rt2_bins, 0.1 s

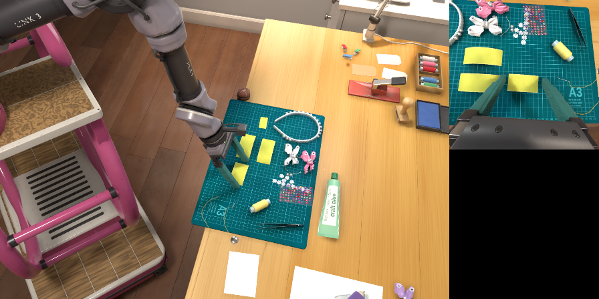R 521 463 20, 37 31 -87, 65 -76 0, 80. Camera 1060 72 1030, -50 31 -81, 52 85 1

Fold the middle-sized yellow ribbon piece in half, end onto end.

0 128 128 128 128 128 128 0
